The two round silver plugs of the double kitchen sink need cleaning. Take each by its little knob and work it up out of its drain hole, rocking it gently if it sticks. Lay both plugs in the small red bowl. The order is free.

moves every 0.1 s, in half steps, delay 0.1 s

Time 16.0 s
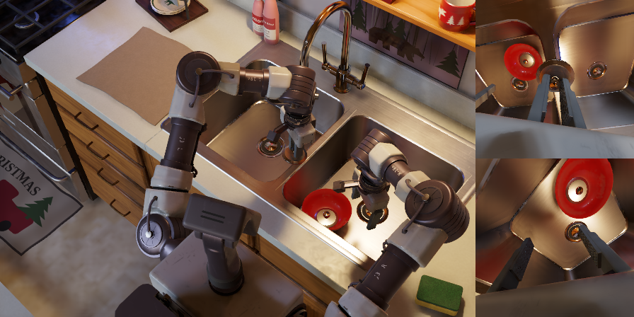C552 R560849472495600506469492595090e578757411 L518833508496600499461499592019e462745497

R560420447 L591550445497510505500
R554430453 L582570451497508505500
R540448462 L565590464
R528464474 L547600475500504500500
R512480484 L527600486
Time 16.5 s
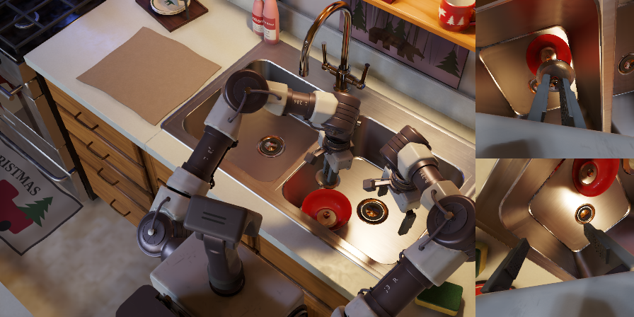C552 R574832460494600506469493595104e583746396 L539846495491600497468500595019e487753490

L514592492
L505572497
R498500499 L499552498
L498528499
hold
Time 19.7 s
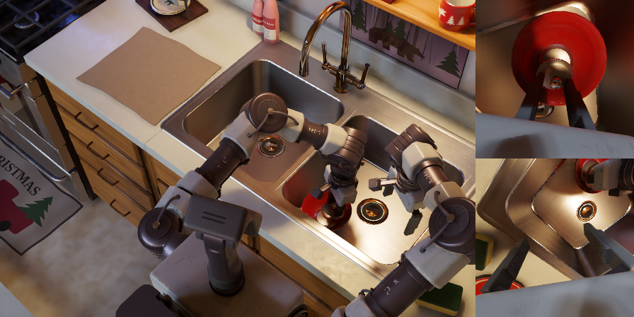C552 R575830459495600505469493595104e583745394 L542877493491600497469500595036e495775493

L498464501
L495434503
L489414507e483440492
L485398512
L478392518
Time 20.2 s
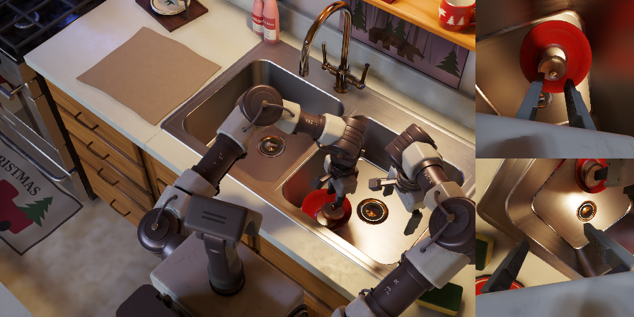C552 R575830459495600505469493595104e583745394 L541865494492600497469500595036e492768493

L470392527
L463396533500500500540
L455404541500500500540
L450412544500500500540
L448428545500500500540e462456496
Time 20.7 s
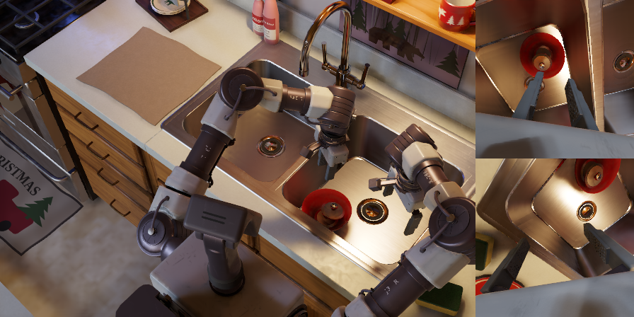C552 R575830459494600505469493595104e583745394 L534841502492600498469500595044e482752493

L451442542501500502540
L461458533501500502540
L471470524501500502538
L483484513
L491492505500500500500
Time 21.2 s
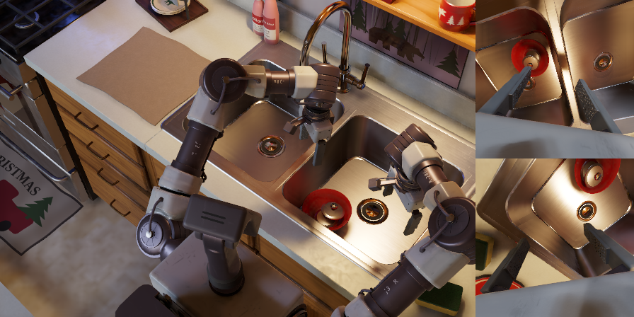C552 R575830459495600505469493595104e583745394 L525830510492600498469500595089e474744492

hold
hold
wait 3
L501500496
hold
hold
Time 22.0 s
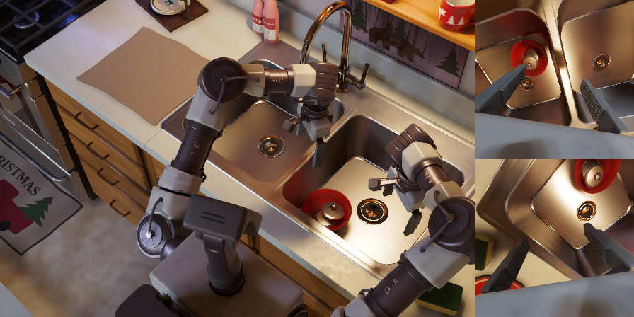C552 R575830459495600505469493595104e583745394 L524829510492600497469500595104e473744492

hold
hold
hold
hold
hold
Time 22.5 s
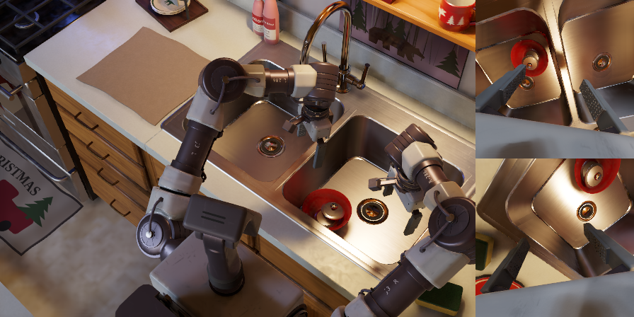C552 R575830459495600505469493595104e583745394 L525830510492600497469500595104e473744492

hold
hold
hold
hold
hold
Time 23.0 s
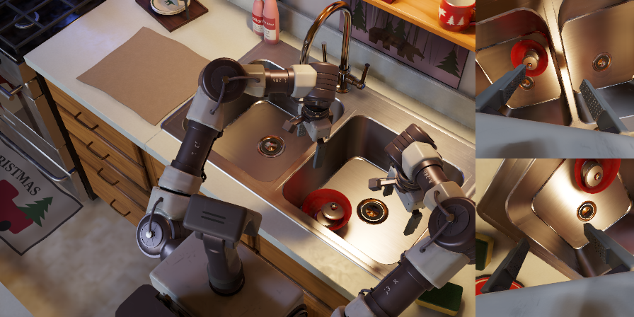C552 R575830459495600505469493595104e583745394 L525830510492600497469500595104e473744492

done
